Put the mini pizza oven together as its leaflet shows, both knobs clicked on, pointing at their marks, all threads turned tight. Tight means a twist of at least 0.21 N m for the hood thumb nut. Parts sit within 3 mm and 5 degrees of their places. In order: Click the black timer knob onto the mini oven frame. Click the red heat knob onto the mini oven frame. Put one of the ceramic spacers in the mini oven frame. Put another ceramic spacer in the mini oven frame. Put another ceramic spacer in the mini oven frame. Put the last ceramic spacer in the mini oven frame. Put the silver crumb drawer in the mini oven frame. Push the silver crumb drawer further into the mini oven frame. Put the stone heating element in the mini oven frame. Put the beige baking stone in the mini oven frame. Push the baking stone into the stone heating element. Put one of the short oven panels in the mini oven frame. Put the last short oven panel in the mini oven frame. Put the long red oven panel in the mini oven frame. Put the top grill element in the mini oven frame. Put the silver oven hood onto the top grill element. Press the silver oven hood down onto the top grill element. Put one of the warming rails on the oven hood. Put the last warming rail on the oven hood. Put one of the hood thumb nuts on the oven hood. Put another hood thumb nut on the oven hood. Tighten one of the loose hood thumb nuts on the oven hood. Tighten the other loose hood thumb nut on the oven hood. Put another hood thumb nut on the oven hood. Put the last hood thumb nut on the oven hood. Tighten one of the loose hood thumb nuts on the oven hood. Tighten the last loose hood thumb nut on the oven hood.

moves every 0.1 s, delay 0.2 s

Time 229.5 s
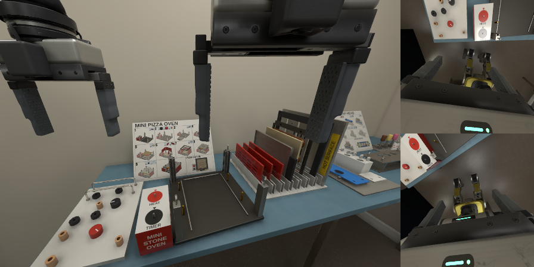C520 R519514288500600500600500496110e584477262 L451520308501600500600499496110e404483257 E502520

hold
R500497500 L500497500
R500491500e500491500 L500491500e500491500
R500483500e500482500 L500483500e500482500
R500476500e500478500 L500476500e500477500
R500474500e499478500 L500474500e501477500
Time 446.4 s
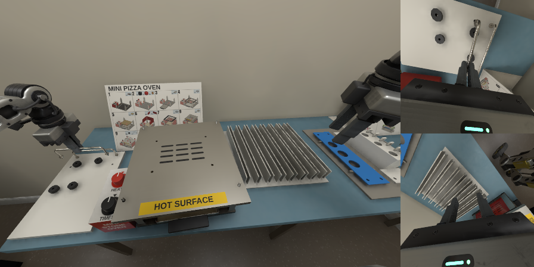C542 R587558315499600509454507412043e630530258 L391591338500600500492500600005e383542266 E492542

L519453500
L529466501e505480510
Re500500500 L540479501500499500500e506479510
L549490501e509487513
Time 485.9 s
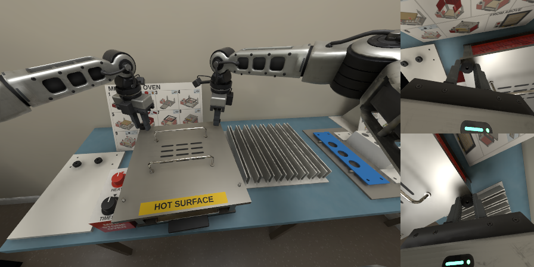C542 R520581359500600501520499598037e575518313 L451582350500600500596500470037e408529292 E492542

R499500500500445500500 L499500500500445500500
R500501500500443500500 L500500500500443500500
R500500500500443500500 L500499500500443500500e500495499
R500500500500443500500 L500500500500443500500
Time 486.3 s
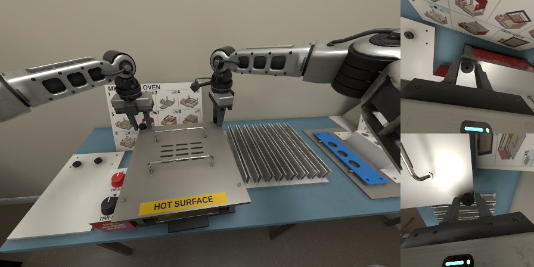C542 R520581359500600500457500590037e575519314 L451582350500600500594500534037e408529292 E492542

R500500500500443500500 L500500501500443499500
R500500500500444500500 L500500501500444499500
R500500500500444500500 L500500500500444500500
R500500500500443500500 L500500499500443500500
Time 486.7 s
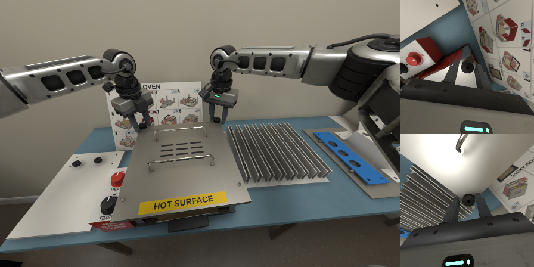C542 R520580359500600500404500528037e576521314 L451581350500600500537500593037e408527292 E492542

R500500500500443500500e501501500 L501500500500443500500
R500500500500443500500 L500500500500443500500
R500500501500443500500 L500500500500443500500
R500501500500443500500 L500500500500443500500
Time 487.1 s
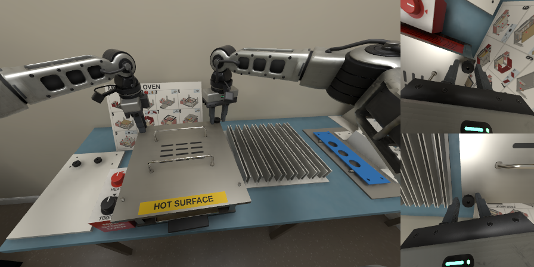C542 R520581359500600500415500447037e576522314 L451581350500600500455500589037e408527292 E492542

R500500500499444500500 L500500500500443500500
R500500500499444500500 L500500500500444500500
R500500500500443501500 L500500500500444500500e499494498
R500500500500443501500 L500500500500443500500
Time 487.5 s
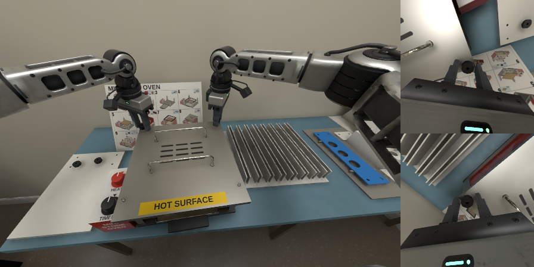C542 R520581359500600500483500401037e576524314 L451581350500600500403500525037e408527292 E492542

R500500500500443500500 L501500500500443500500
R499501500500443500500 L500500500500443500500
R500500500500443500500e500500500 L500500500500443500500
R500500500500443500500 L500500500500443500500
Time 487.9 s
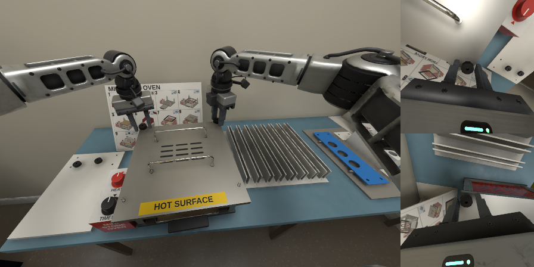C542 R520581359500600500563500422037e576526314 L451582350500600500417500445037e408525292 E492542

R500500500500443500500 L500500500500444500500
R500500500500444500500 L500500500500444500500
R500500500500444500500 L500500500500443500500
R500500500500447500500 L500500500500447500500
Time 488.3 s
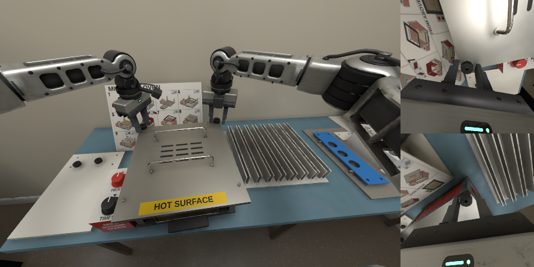C542 R520581359500600500600500496037e576526314 L451581350500600500486500401037e408524292 E492542

R500500500500466500500 L500500500500467500500
R500500500500488500463 L500500500500488500463
hold
hold
